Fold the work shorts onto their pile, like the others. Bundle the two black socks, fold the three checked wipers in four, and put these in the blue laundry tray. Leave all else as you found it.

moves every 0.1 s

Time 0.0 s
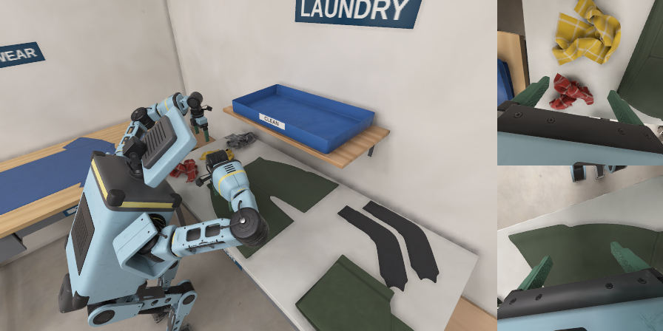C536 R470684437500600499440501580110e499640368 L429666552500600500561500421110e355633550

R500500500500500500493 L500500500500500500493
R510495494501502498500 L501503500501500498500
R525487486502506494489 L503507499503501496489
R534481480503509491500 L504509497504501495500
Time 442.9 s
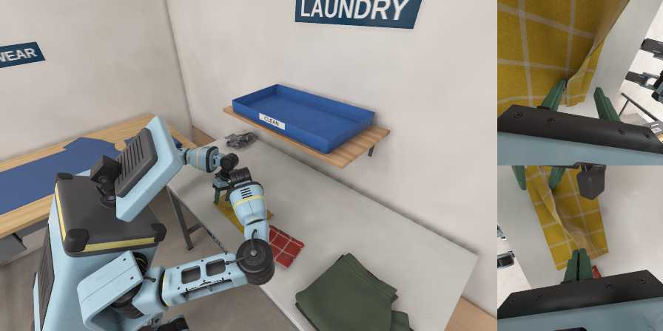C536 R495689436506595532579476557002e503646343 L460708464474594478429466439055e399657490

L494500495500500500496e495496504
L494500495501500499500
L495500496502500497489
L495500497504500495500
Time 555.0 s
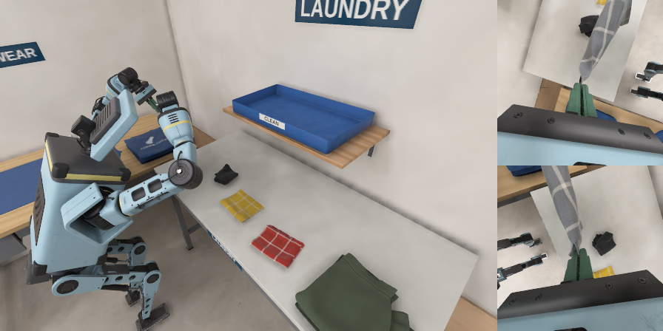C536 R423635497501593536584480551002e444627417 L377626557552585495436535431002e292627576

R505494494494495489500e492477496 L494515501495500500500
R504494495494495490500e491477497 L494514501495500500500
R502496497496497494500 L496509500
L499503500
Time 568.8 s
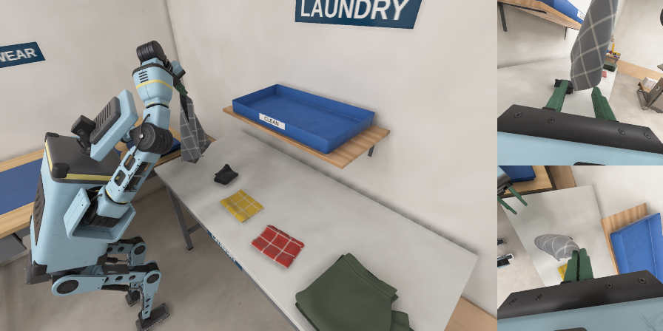C536 R433588506527585545574451547002e420596428 L388660534592507461461500408045e264663578

hold
hold
hold
hold
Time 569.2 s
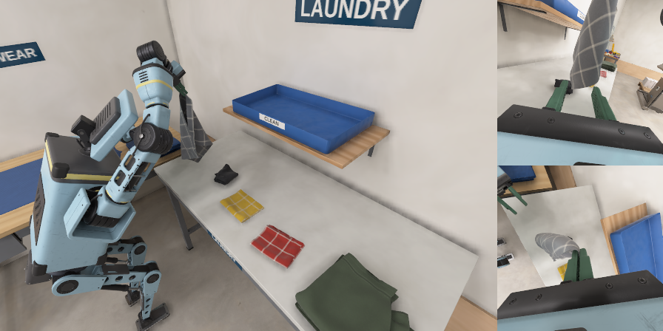C536 R433588506527585545574451547002e420596428 L388660534592507461461500408045e264663578

hold
hold
hold
hold
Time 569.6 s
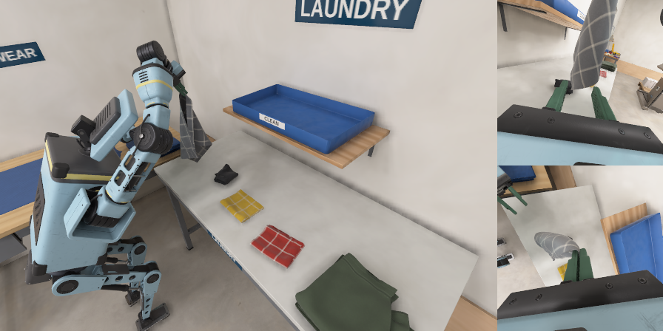C536 R433588506527585545574451547002e420596428 L388660534592507461461500408045e264663578

hold
hold
hold
hold
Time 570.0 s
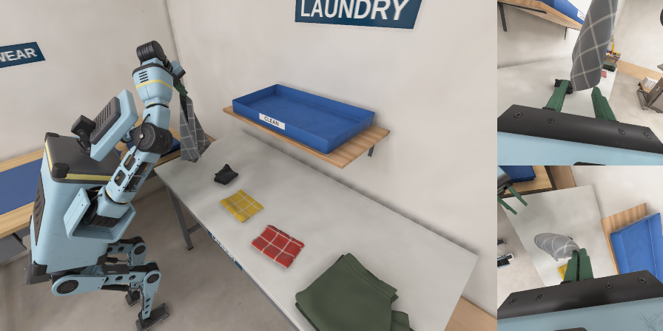C536 R433588506527585545574451547002e420596428 L388660534592507461461500408045e264663578

hold
hold
hold
hold
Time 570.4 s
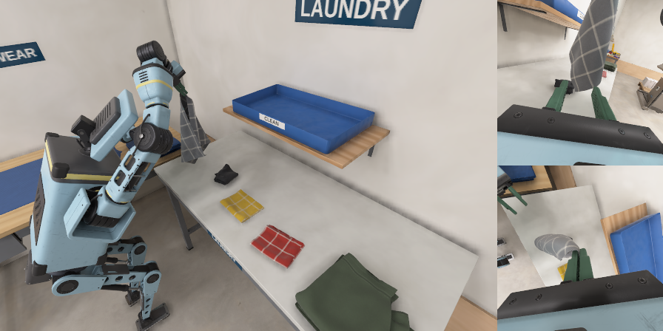C536 R433588506527585545574451547002e420596428 L388660534592507461461500408045e264663578

hold
hold
hold
hold
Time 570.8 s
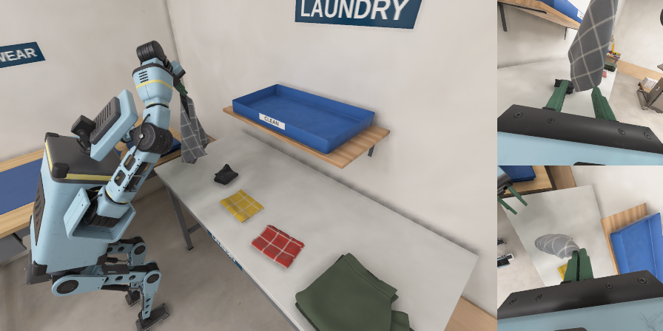C536 R433588506527585545574451547002e420596428 L388660534592507461461500408045e264663578

hold
hold
hold
hold
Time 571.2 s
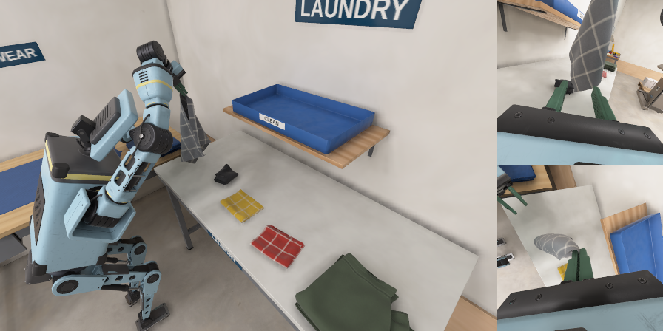C536 R433588506527585545574451547002e420596428 L388660534592507461461500408045e264663578

hold
hold
hold
hold
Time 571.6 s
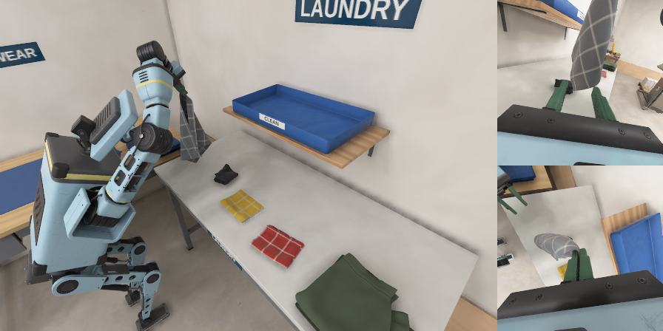C536 R433588506527585545574451547002e420596428 L388660534592507461461500408045e264663578

hold
hold
hold
hold
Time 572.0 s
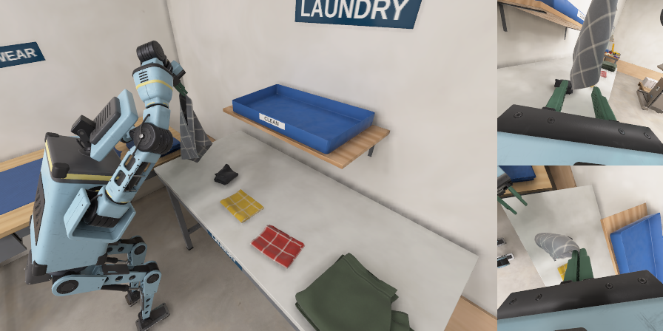C536 R433588506527585545574451547002e420596428 L388660534592507461461500408045e264663578

hold
hold
hold
hold
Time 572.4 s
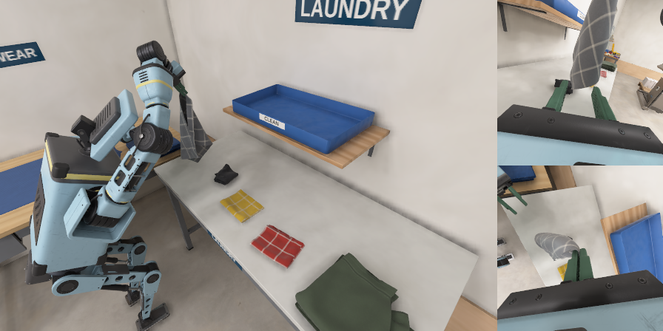C536 R433588506527585545574451547002e420596428 L388660534592507461461500408045e264663578

R500496499e499496498 L500497500e500502499
R499490499e498490498 L499490500e500502498
R498482499e497484499 L499483499e500498497
R498477499501500499500e496480500 L500478499500500499500e501493497
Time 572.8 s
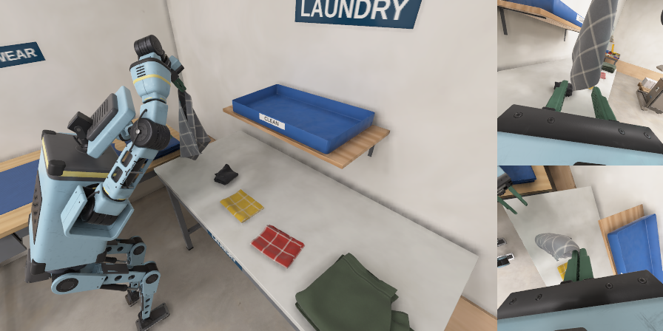C536 R433582505528585546573451547002e419592428 L388654533592507461461500408045e265663577

R499473499e492477502 L500473500e502491497
R500474500e490477503 L500474500e502491498
R499479500e494479501 L500479500e501489497
R500481500e497481499 L500481500e501488497
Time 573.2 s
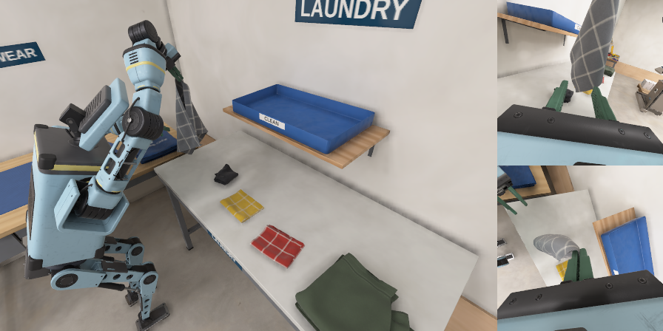C536 R432571505528584546573450546002e416582428 L388644533592507461461500408045e265658576

R500479500e496480500 L500479500e501487497
R500478500e495479499 L500479500e501486496
R499478500e495478499 L500478500e501486496
R499478499e495477498 L500478500501500500500e501486496
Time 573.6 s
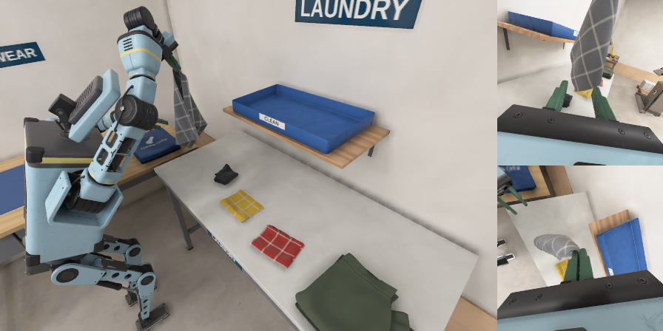C536 R432561505528584546573450546002e414573428 L388634533592507461460501408045e266652574

R500479500e495478498 L500479500e500486495
R501479500e495478498 L500480500e500487494
R501482501e496479498 L500482500e500489492
R502487502e499482497 L500487501499500500500e500492491
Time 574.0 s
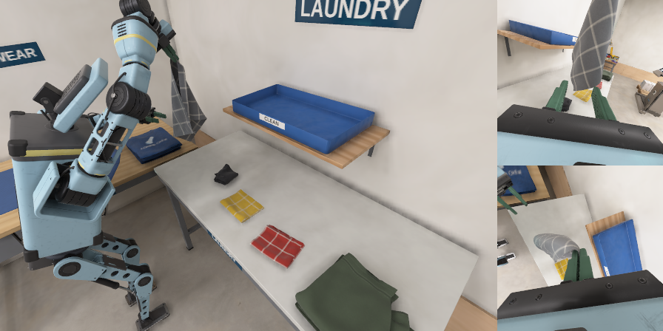C536 R432553505528584546573450546002e411563427 L388625533592507461460501408045e266646572

R503495503e501489498 L501495501e501499491
R504502503499500501500e501497500 L502501501499499501500e502506494
hold
R500499500 L500499500500500500500
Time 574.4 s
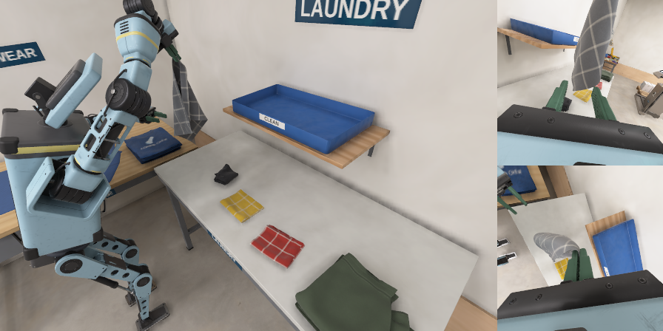C536 R434554506527585545574452547002e412561427 L388626534592507461461499408045e266647569

hold
hold
hold
hold
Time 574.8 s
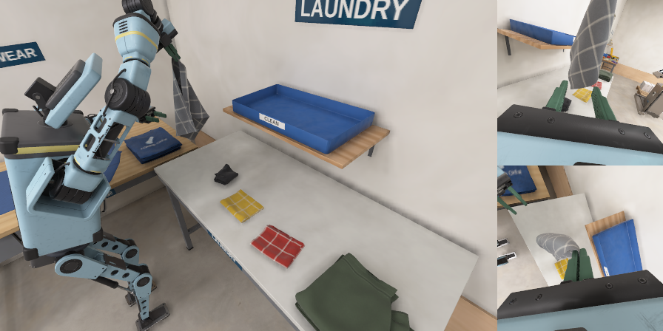C536 R434553506527585545574451547002e411561427 L388625533592507461461500408045e266647569

hold
hold
hold
hold
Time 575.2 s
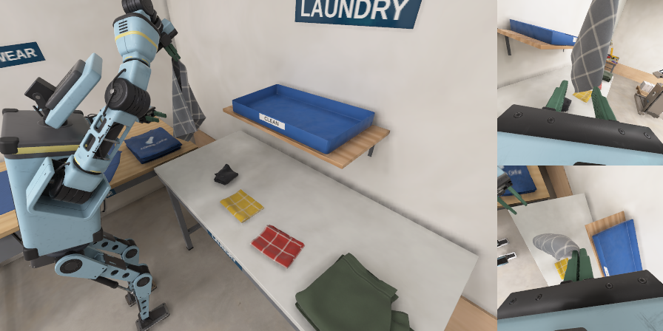C536 R433553506527585545574451547002e411560427 L388625533592507461461500408045e266647569

hold
hold
hold
hold
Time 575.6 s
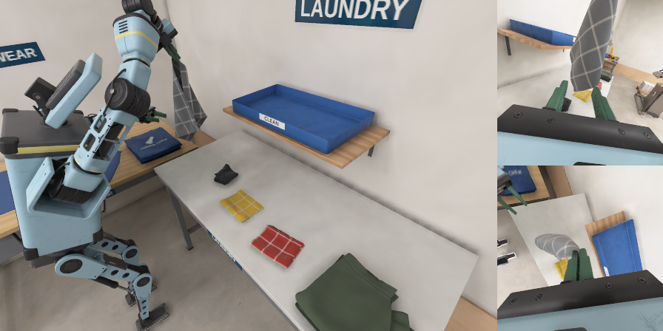C536 R433553506527585545574451547002e411560427 L388625533592507461461500408045e266647569

L500500500
hold
hold
hold
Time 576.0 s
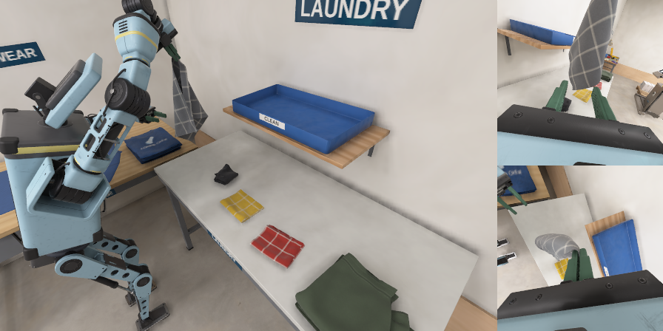C536 R433553506527585545574451547002e411560427 L388625533592507461461500408045e266647569

hold
hold
hold
hold
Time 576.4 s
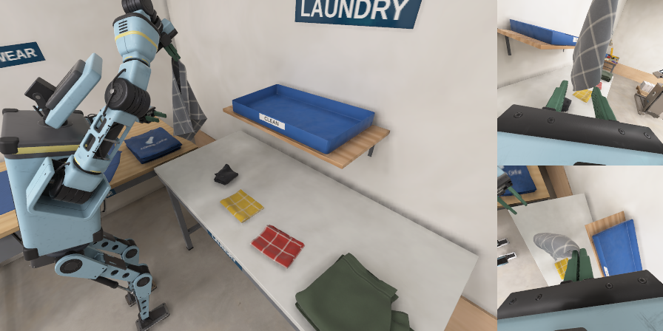C536 R433553506527585545574451547002e411560427 L388625533592507461461500408045e266647569

hold
hold
hold
hold
